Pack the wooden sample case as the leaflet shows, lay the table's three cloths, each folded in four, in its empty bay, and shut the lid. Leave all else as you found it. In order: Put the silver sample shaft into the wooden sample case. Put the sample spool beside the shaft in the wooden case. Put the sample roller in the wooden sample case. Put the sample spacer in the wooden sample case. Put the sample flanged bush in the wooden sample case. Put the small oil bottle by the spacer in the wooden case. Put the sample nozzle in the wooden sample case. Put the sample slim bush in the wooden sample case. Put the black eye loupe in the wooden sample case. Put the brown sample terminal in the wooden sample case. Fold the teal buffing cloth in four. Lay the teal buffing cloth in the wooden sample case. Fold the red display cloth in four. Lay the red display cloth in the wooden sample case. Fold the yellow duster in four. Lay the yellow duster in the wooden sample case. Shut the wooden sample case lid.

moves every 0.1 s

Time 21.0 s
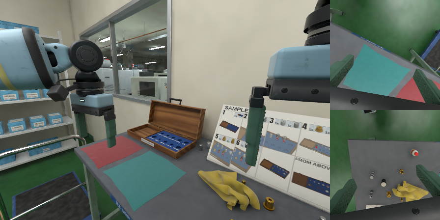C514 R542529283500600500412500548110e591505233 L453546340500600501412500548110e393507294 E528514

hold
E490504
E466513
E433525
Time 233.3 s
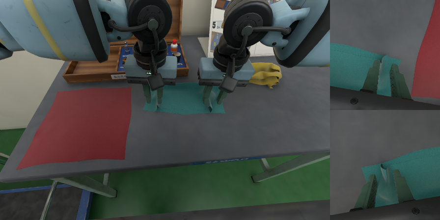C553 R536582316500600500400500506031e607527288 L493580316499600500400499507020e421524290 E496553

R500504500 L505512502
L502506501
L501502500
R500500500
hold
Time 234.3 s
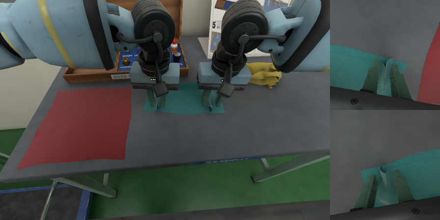C553 R536585316500600500400500506031e607528289 L495583317500600500400500507020e422526291 E496553

R499509498 L501503501
R499506499
R499503500
R500501500 L500500500
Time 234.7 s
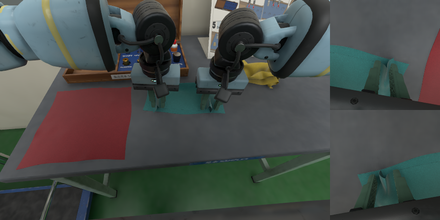C553 R535587315500600500400500506031e607530289 L495584317500600500400500507017e423527291 E496553

hold
hold
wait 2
R500500500500500501489
hold
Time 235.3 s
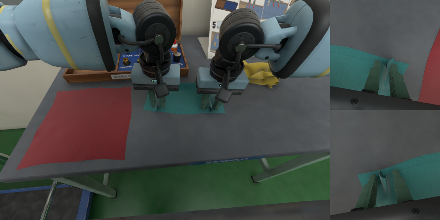C553 R536587315500600500400500506029e607530289 L495584317500600500400500507017e423527291 E496553

hold
hold
R500500500499500500490
hold
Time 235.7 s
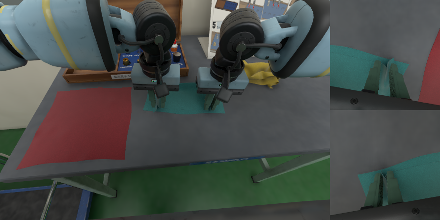C553 R536587315499600499400499506010e607530289 L495584317500600500400500507017e423527291 E496553

hold
hold
R500500500500500500495
R500500500500500500495
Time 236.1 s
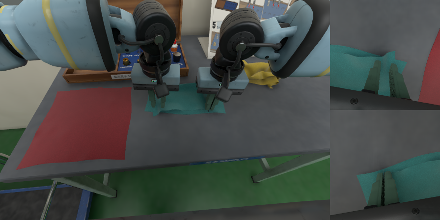C553 R536587315499600499400499506002e607530289 L495584317500600500400500507017e423527291 E496553

hold
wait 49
R500499500
R500498500 L500501500
R501496500501500499500 L500502500
